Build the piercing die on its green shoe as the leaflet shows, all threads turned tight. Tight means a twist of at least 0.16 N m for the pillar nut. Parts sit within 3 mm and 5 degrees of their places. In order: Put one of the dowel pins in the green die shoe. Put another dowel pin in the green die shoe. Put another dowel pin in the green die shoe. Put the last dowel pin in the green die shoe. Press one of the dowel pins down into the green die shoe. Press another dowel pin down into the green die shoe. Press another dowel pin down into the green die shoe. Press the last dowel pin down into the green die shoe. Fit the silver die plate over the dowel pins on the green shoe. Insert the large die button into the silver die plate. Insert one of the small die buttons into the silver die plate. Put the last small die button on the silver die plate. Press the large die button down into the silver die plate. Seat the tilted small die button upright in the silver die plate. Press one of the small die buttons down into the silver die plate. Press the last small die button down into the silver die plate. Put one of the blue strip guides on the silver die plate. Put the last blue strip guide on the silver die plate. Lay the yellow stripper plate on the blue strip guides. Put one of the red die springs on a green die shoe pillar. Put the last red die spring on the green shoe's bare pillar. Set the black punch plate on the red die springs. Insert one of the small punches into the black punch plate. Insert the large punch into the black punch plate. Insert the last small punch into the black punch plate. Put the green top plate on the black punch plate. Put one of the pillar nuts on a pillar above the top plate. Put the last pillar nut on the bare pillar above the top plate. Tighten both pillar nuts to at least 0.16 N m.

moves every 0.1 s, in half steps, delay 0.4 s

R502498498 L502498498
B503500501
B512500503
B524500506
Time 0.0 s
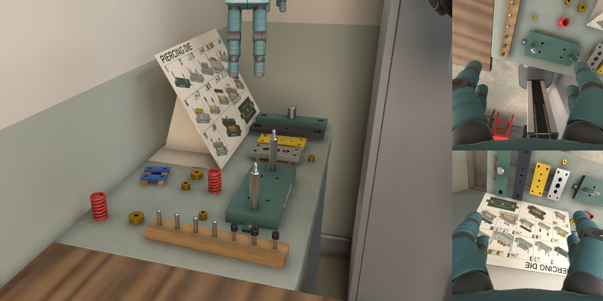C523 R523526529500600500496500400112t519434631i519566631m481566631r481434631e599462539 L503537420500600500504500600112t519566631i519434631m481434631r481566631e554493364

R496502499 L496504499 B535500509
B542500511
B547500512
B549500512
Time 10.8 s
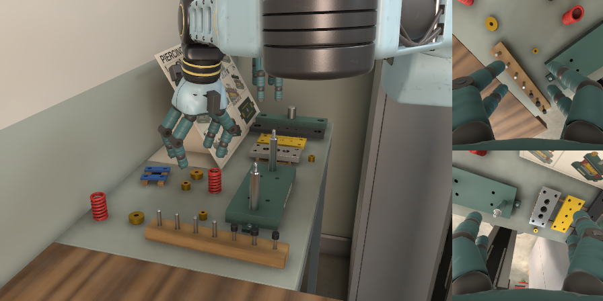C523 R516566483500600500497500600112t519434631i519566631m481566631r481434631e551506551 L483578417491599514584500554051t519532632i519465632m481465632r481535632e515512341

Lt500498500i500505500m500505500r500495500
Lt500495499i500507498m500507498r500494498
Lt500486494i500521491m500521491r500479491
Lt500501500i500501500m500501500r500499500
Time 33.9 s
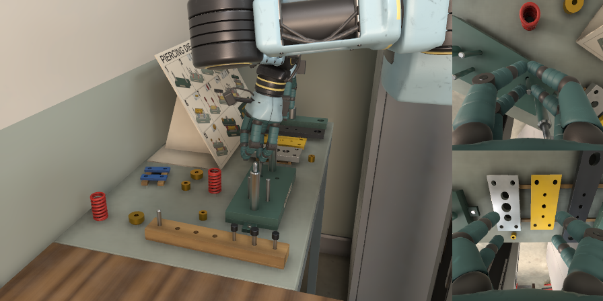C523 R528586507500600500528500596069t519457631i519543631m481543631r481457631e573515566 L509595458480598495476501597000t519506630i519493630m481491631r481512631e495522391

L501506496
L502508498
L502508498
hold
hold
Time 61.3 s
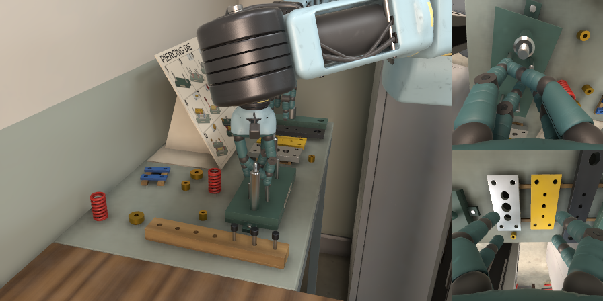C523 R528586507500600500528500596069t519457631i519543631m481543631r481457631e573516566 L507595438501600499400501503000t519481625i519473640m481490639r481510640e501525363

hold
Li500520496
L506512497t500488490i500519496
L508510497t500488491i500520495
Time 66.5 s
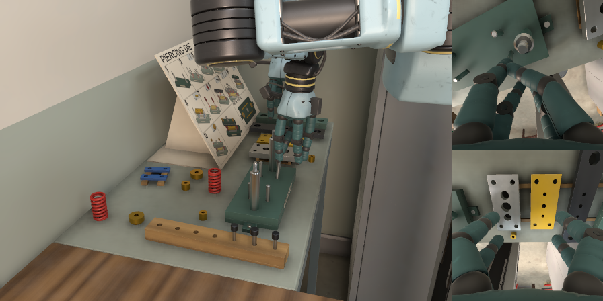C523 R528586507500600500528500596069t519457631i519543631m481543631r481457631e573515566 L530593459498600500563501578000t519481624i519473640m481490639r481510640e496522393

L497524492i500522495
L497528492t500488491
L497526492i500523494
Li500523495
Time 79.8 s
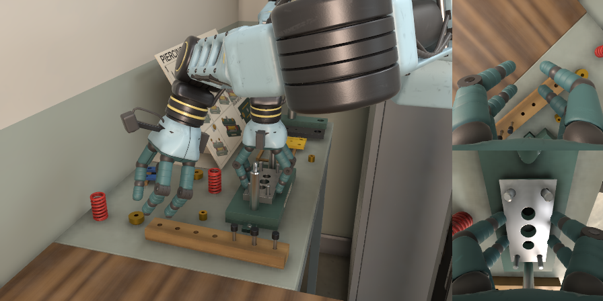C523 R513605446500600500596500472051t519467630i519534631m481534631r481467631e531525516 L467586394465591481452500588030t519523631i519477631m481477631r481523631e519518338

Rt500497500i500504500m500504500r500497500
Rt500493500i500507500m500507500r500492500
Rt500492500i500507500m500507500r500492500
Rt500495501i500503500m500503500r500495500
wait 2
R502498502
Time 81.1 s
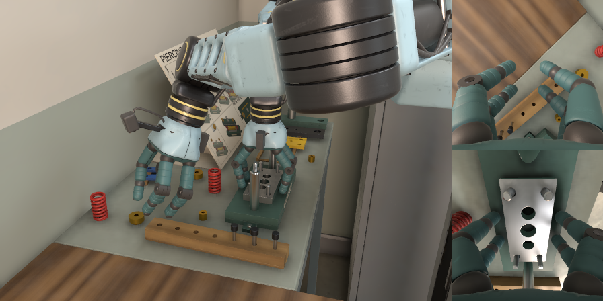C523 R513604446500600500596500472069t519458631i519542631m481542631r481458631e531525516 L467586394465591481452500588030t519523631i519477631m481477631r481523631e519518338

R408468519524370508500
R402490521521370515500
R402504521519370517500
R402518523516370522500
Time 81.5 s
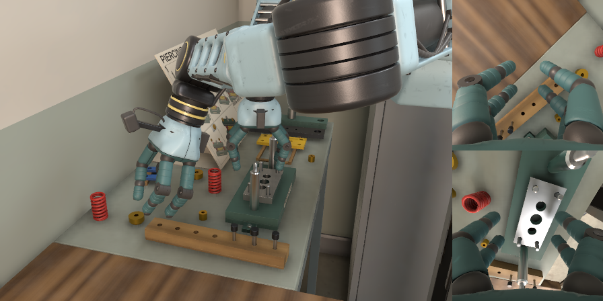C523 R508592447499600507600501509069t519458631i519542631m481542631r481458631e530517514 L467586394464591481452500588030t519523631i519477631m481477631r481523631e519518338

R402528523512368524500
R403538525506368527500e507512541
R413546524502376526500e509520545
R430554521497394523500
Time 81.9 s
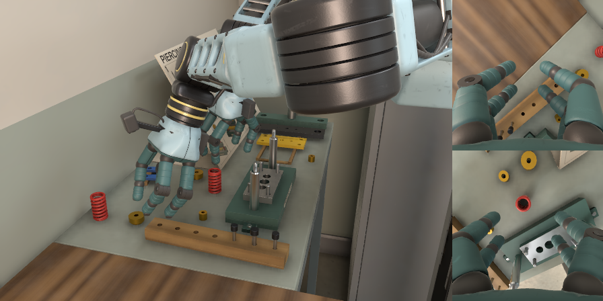C523 R492588450485598513568500574068t519458631i519542631m481542631r481458631e530514511 L467586394465591481452500588030t519523631i519477631m481477631r481523631e519518338

R452554518497420519500
R473538510496452513500
hold
hold
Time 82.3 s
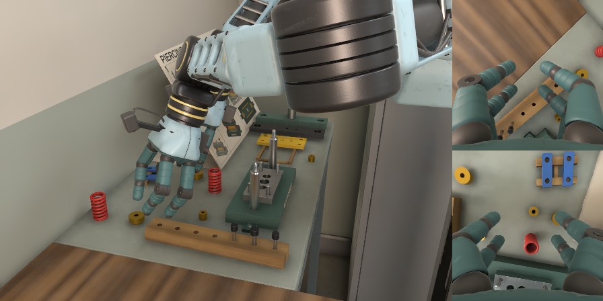C523 R475593453467594500500500600068t519458631i519542631m481542631r481458631e530515515 L467586394465591481452500588030t519523631i519477631m481477631r481523631e519517338

hold
hold
R504502501500500500500t500509500i500490500m500490500r500510500
R504506501t500511500i500488500m500488500r500512500
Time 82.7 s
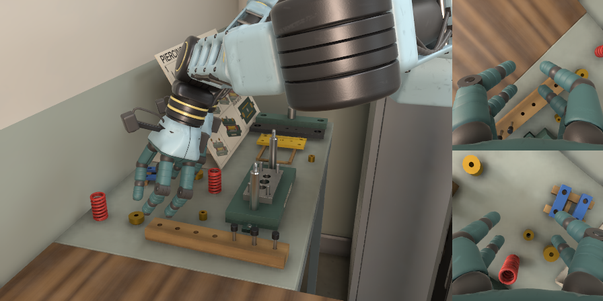C523 R468600455462592486465500594068t519458631i519542631m481542631r481458631e531520519 L467586394465591481452500588030t519523631i519477631m481477631r481523631e519517338

R504508501t500511500i500488500m500488500r500512500
R502508502t500512500i500488500m500488500r500512500
R503508504t500506499i500491499m500491499r500509499
R503508504t500522493i500468488m500468488r500532488
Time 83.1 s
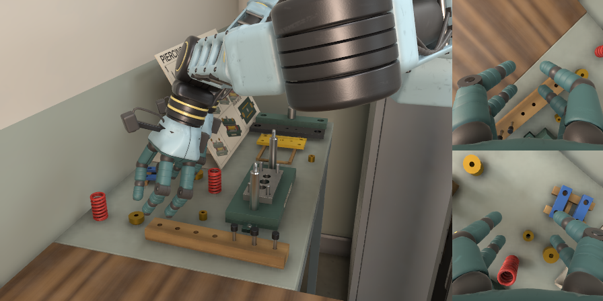C523 R469601455462591485464500593059t519462631i519538631m481538631r481462631e531520520 L467586394465591481452500588030t519523631i519477631m481477631r481523631e519517338

R505510503t500508498i500489497m500489497r500511497
R504510501t500520492i500472487m500472487r500528487
R504510501t500491503i500513505m500513505r500486505
R502512502t500489504i500516506m500516506r500484506
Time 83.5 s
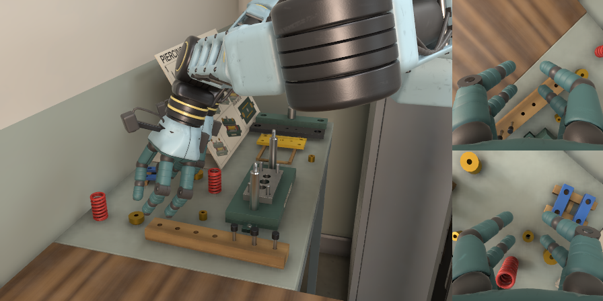C523 R469602455462591485464500593033t519475631i519524631m481524631r481476631e531521519 L467586394465591481452500588030t519523631i519477631m481477631r481523631e519517338

R502522502
R502530502
R502526502
hold
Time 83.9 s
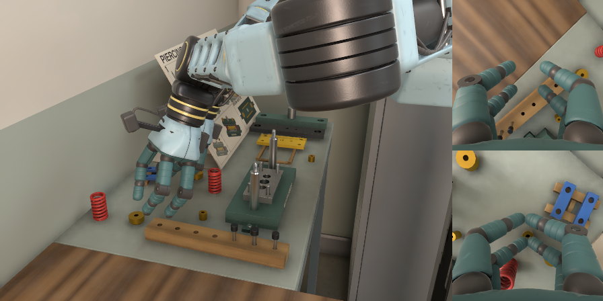C523 R469604455462591485464500593008t519485628i519509627m481511627r481489627e532522519 L467586394465591481452500588030t519523631i519477631m481477631r481523631e519517338

hold
hold
hold
Rt500505500i500495500m500495500r500505500
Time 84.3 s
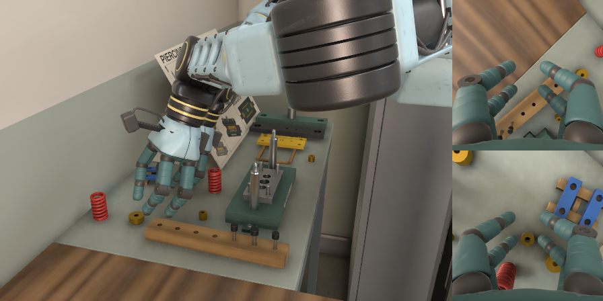C523 R469608455462591485464500593029t519477631i519522631m481522631r481478631e532524518 L467586394465591481452500588030t519523631i519477631m481477631r481523631e519517338

hold
Rt500505500i500495500m500495500r500505500
Rt500505500i500495500m500495500r500505500
Rt500501500i500499500m500499500r500501500
Rt500503499i500494498m500494498r500506498
Rt500506497i500490496m500489496r500511496
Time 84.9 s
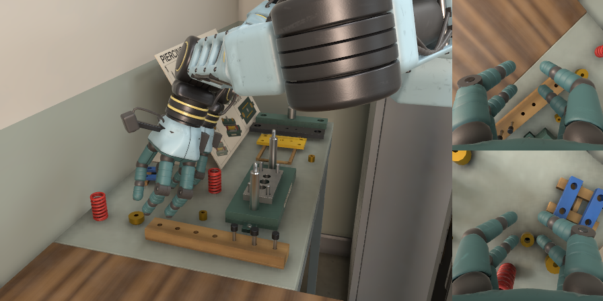C523 R469609455462591485464500593025t519480631i519521631m481521631r481479631e532525518 L467586394465591481452500588030t519523631i519477631m481477631r481523631e519517338

Rt500507497i500488495m500487495r500513495
Rt500505498i500492497
hold
hold
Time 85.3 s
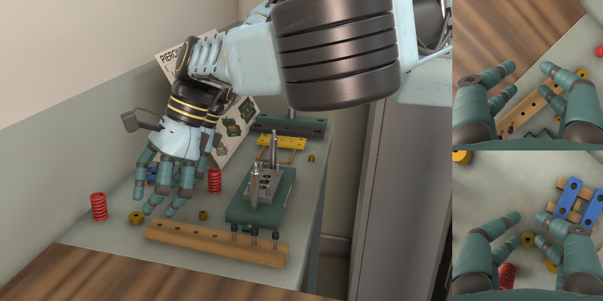C523 R469609455462591485464500593015t519484631i519516631m481517631r481483631e532525518 L467586394465591481452500588030t519523631i519477631m481477631r481523631e519517338

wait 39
R504496499
R504490499
R506468499500496500500
R510436500500492500500
R535410492500486500500
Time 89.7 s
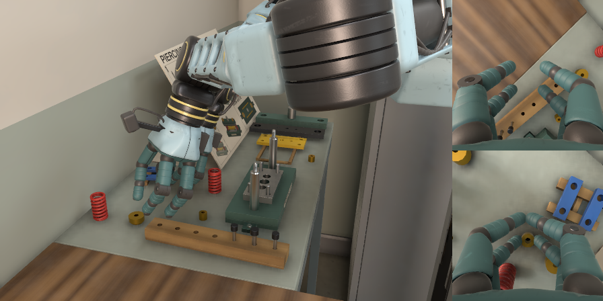C523 R469609455462591485464500593000t519491628i519505627m481515631r481485630e532525518 L467586394465591481452500588030t519523631i519477631m481477631r481523631e519517338

R574398482500478500500
R617412470500468500500
R648440461500462500500
R663478456500460498500e513466528
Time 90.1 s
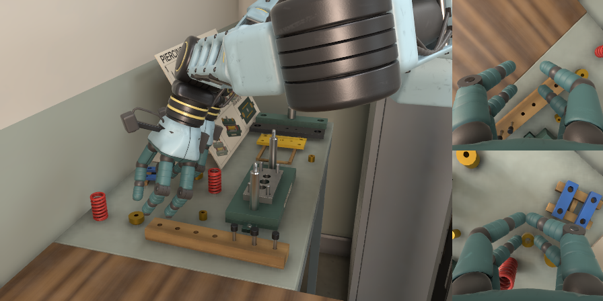C523 R469603455462591484462500592000t519491628i519505627m481515631r481485630e532522519 L467586394465591481452500588030t519523631i519477631m481477631r481523631e519517338

R663510456500462498500
R638536464500468498500
R601554474500476498500
R560552484500484498500
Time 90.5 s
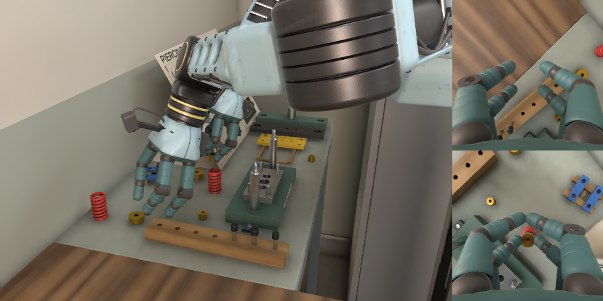C523 R488589450465591478447500585000t519491628i519505627m481515631r481485630e534512527 L467586394465591481452500588030t519523631i519477631m481477631r481523631e519517338

R531534493
hold
hold
hold
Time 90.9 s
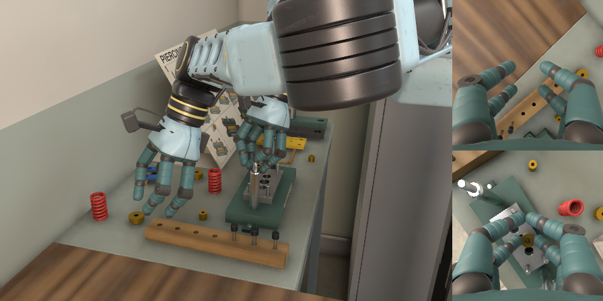C523 R509595444469591473433500574000t519491628i519505627m481515631r481485630e534512528 L467586394465591481452500588030t519523631i519477631m481477631r481523631e519517338

hold
R502500502495500507500
R503500504490500512500
R505502505490500512500
R505502503493502507500
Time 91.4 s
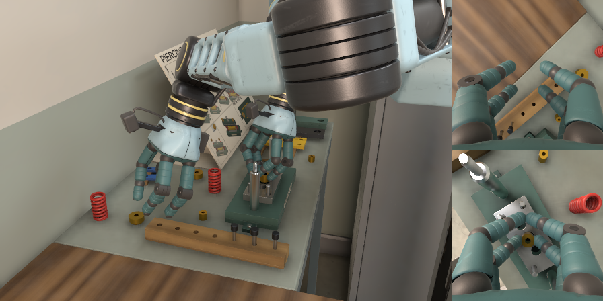C523 R511598443471591472431500572000t519491628i519505627m481515631r481485630e534515527 L467586394465591481452500588030t519523631i519477631m481477631r481523631e519517338

R503504504496508503500
R503502504498518500500
R503500504500524500500
R503500504504526497500
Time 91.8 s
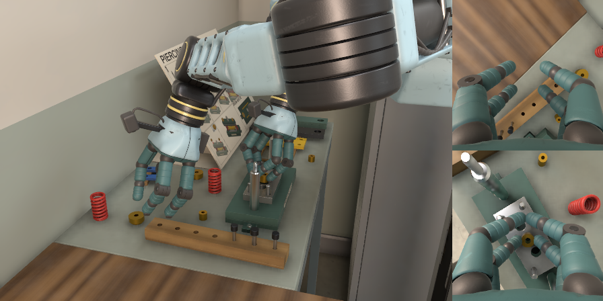C523 R511598443466589468431500572000t519491628i519505627m481515631r481485630e535516530 L467586394465591481452500588030t519523631i519477631m481477631r481523631e519517338

R500500502507524491500
R498502500510520486500
R498502498508514489500
R498502500505510493500
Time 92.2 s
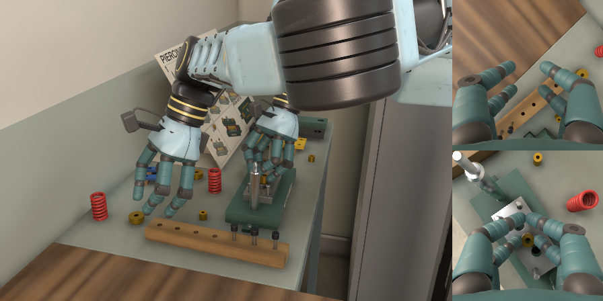C523 R511599444463588470437501578000t519491628i519505627m481515631r481485630e535519530 L467586394465591481452500588030t519523631i519477631m481477631r481523631e519517338

R500502500
hold
hold
hold
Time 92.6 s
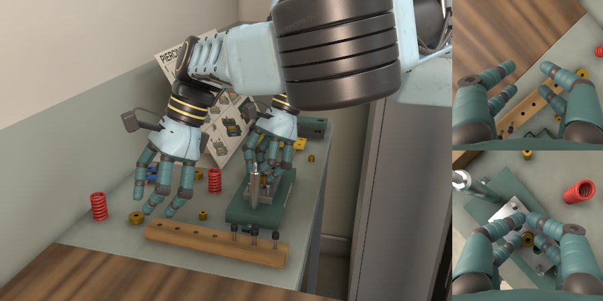C523 R511599444465591478447500585000t519491628i519505627m481515631r481485630e534519526 L467586394465591481452500588030t519523631i519477631m481477631r481523631e519517338

hold
Rt500497501i500504501m500493497r500506497
Rt500491502i500512503m500502499r500498499
Rt500487503i500517504m500507501r500492501
Rt500489502i500514503m500508501r500491501
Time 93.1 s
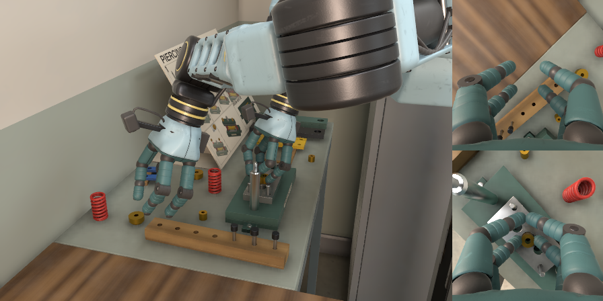C523 R510600444466592480449500586000t519491628i519505627m481515631r481485630e533519526 L467586394465591481452500588030t519523631i519477631m481477631r481523631e519517338

Rm500508501
Rm500508501r500494501
R502500502
Ri500501500m500505501
hold
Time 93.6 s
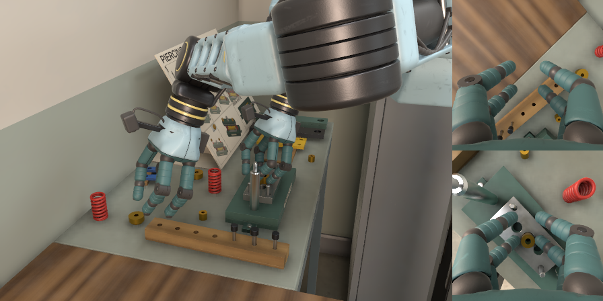C523 R510600444466592479449500586021t519481631i519517630m481518630r481481630e533519525 L467586394465591481452500588030t519523631i519477631m481477631r481523631e519517338

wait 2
R502484502t500505500i500496500m500496500r500504500
R502472502500504498500m500495500r500505500
R498472502506522487500t500505500i500496500r500505500
R497486505512544474500t500505500i500496500m500495500r500505500
R493496505514560461500t500505500i500496500m500495500r500505500
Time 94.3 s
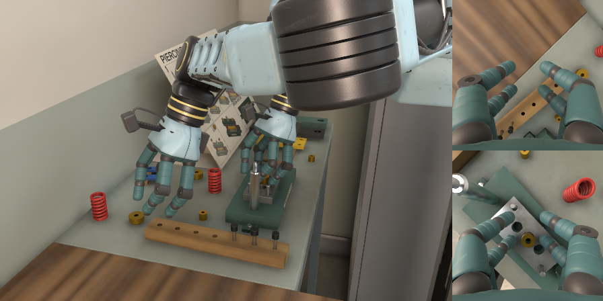C523 R510599444466592479449500586030t519477631i519523631m481525631r481475631e533519525 L467586394465591481452500588030t519523631i519477631m481477631r481523631e519517338

R493502505514562459500t500505500i500496500m500495500r500505500
R497502505509546468500t500505500i500496500m500495500r500505500
Rt500504500i500496500m500495500r500505500
Rt500503500i500496500m500495500r500505500
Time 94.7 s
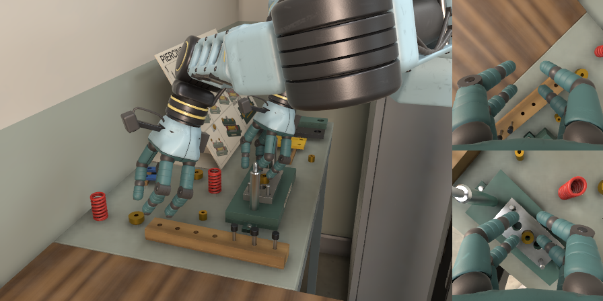C523 R510596444470594485458501591020t519483631i519519631m481520631r481481631e533518524 L467586394465591481452500588030t519523631i519477631m481477631r481523631e519517338

Ri500496500m500495500r500504500
R502498502t500503499i500497499m500496499r500504499
Rt500506498i500492497m500492497r500508497
R500502500t500499500i500499500m500499500r500501500
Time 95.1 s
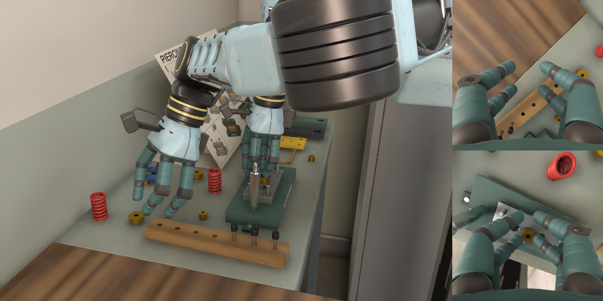C523 R509597445486599498485500599009t519489631i519514631m481514631r481486631e531520518 L467586394465591481452500588030t519523631i519477631m481477631r481523631e518517338

R502506502t500498501m500501501
R502512502
R502514502i500501501
R502516502
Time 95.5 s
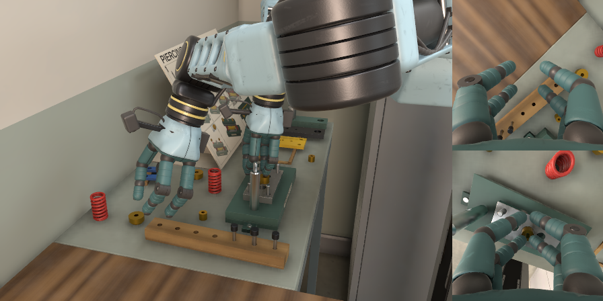C523 R509596445486599498486500599000t519493630i519509630m481508630r481492630e531520518 L467586394465591481452500588030t519523631i519477631m481477631r481523631e519517338

R502520502
R502524502r500498501
R500526502
R500526502r500497502
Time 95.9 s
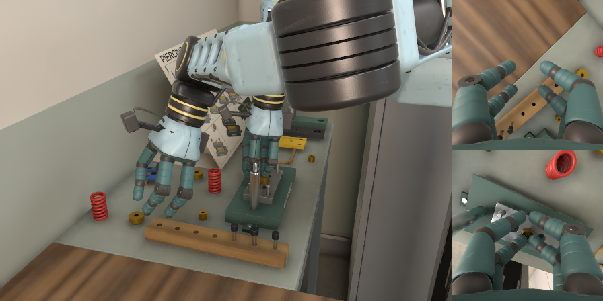C523 R509598445486599498486500599002t519491631i519509631m481509631r481492631e531520518 L467586394465591481452500588030t519523631i519477631m481477631r481523631e519517338

hold
Rr500497502
hold
Rr500496503
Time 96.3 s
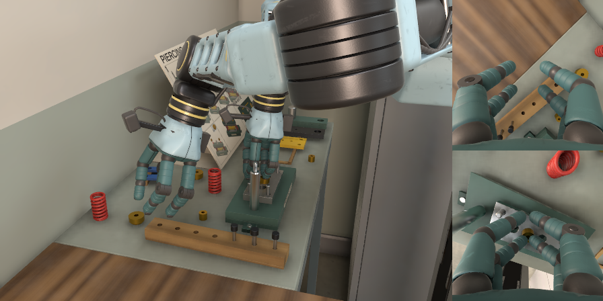C523 R509599445487599498486500599003t519491631i519510631m481509630r481492630e531521518 L467586394464591481452500588030t519523631i519477631m481477631r481523631e518517338

Rm500501502
R500516502
R500518502r500495503
R500522502
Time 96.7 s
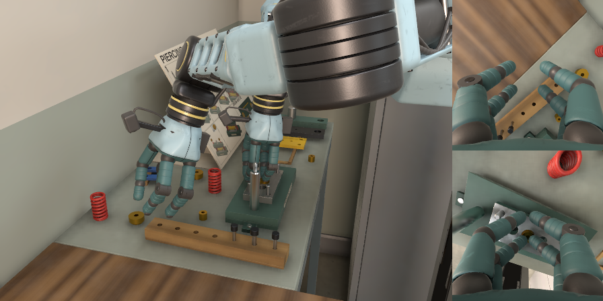C523 R509600445487599498486500599003t519491631i519510631m481509630r481492630e531522518 L467586394464591481452500588030t519523631i519477631m481477631r481523631e518517338

R500524502
Rr500495503
Rr500494503
hold
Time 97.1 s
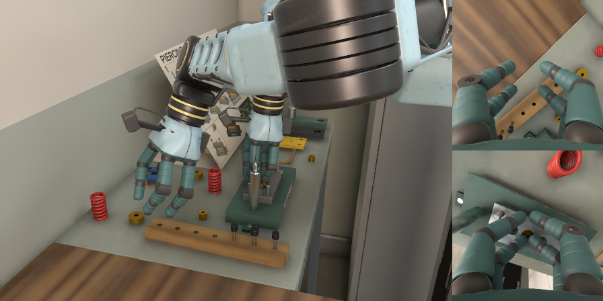C523 R509600445487599498486500599003t519491631i519510631m481509631r481492631e531522517 L467586394464591481452500588030t519523631i519477631m481477631r481523631e518517338

hold
R500508502t500488500i500511500m500515501r500480502 Lt500497499i500504499m500504499r500496499
R501492504501498504500m500517501r500478502 L503500506500498500500t500489496i500516495m500516495r500485495
R495470517499488504500m500520501r500475502 L512506526501490496500t500495499i500506499m500506499r500494499
R486450539499472504500 L527512555505480491500t500489496i500516494m500516494r500484494
R474440579499448504500m500501500r500499500 L543524591510468486500t500506502i500492503m500492503r500507503e438502566
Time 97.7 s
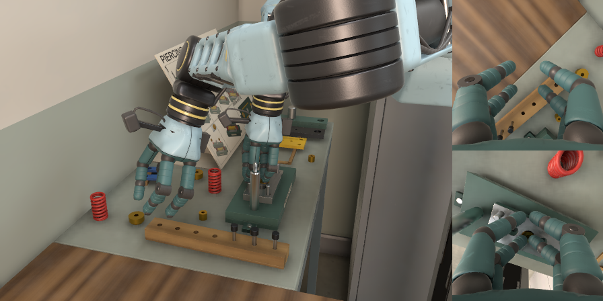C523 R509601445488599498486500599003t519491631i519510631m481509631r481492631e531522517 L467586394464591481452500588030t519523631i519477631m481477631r481523631e518517338

R465444615499426504500m500495500r500508499 L554536613514460484500i500491503
R468452645499410504500r500509499 L557546619515456481500t500508503
R482460657498400502500 L554552611516458483500
R509464659498396502500 L541556583512466486500
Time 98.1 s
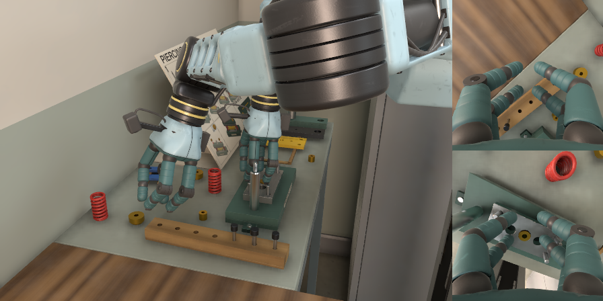C523 R508597447486599497480500598025t519479631i519520631m481526632r481470632e532520520 L468587397467592480448500586010t519514629i519488628m481488628r481512628e516518340

R536468652498394502500r500502500 L529554554511476490500
R569474641496394503500e625488610 L516538526
R593480627496394501500
R612490608496400501500
